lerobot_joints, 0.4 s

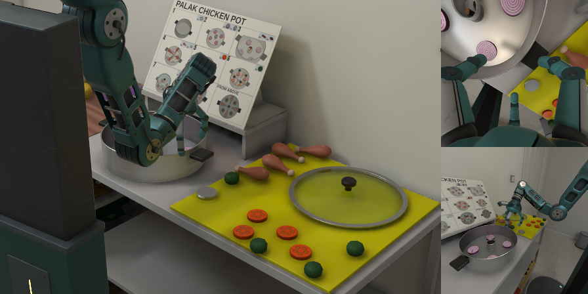R joints 4 13 111 46 -112 106, 451 52 127, 11 2 -99, 1 -100 -2, 100, tips 0 -62 153, 47 27 153, -50 29 153. Torso joints 781. Base. Camera -947 -932 978, 76 47 -46, 53 -85 1
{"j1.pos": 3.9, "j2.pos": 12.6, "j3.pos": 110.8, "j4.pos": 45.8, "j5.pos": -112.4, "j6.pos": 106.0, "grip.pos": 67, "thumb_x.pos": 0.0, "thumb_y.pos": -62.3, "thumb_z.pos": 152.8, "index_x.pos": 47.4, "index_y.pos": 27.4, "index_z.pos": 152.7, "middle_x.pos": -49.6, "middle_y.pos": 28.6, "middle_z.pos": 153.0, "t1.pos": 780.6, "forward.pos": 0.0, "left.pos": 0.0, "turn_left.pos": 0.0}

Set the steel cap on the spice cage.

{"j1.pos": 17.3, "j2.pos": 6.8, "j3.pos": 114.8, "j4.pos": 43.9, "j5.pos": -110.5, "j6.pos": 112.3, "grip.pos": 50, "thumb_x.pos": 0.0, "thumb_y.pos": -49.0, "thumb_z.pos": 152.8, "index_x.pos": 37.4, "index_y.pos": 21.4, "index_z.pos": 152.7, "middle_x.pos": -36.9, "middle_y.pos": 21.1, "middle_z.pos": 153.0, "t1.pos": 780.6, "forward.pos": 0.0, "left.pos": 0.0, "turn_left.pos": 0.0}
